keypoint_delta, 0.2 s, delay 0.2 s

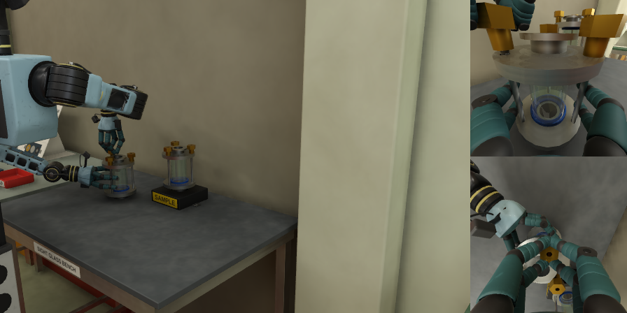R -472 443 1690, 0 100 0, 53 0 85, 0, tips 20 -2 130, 19 7 130, -19 7 130, -19 -6 130. L -456 543 1650, 97 17 16, 16 0 -99, 84, tips 19 50 132, 19 -51 132, -19 -51 132, -19 50 132. Base. Camera 617, 0 27 96, 100 0 0

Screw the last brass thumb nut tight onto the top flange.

R500500500489499517508500482t499510495i500484492m500483492r500516492 L500500500496500515501500485t500479501i500533499m500527499r500474499 B500500500
